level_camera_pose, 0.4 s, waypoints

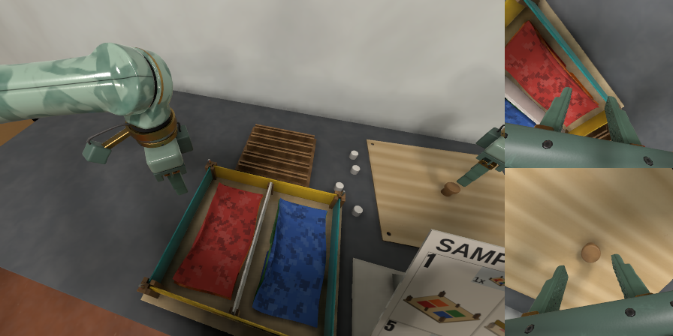R 538 426 313, 0 100 -1, -84 -1 -55, 60. L -149 353 251, 0 100 1, -40 -1 92, 46. Base. Head 0 52. Camera 518, 0 79 62, 100 0 0
R635607328500600499416499445060 L463588313500600501460499592046 B500500500 E500500

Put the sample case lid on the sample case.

R634608328500600499416500445060 L463588313500600501461499592046
